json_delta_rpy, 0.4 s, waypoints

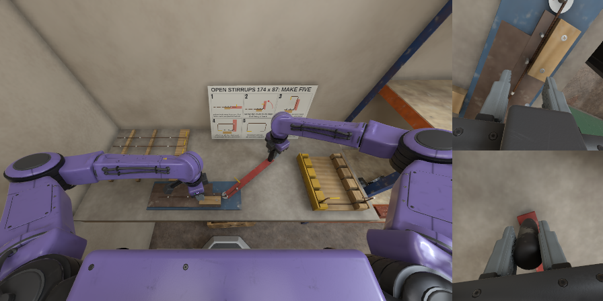R 527 -232 79, 6 -11 -99, -85 -53 1, 31. L 336 107 77, -2 -2 -100, -95 -30 2, 44. Base. Head 0 55. Camera 117 -5 681, 58 0 -82, 0 -100 0

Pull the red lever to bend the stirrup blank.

{"right": {"position": {"x": 82.8, "y": 108.2, "z": 0.9}, "rotation": {"roll": -3.5, "pitch": -2.5, "yaw": 18.8}, "grip": 0.29}, "left": {"position": {"x": 6.2, "y": -21.3, "z": -1.3}, "rotation": {"roll": -1.7, "pitch": 2.0, "yaw": 15.1}}, "base": {"forward": 0.1, "left": 0.0, "turn_left": 0.1}, "head": {"pan": 0.0, "tilt": -0.1}}
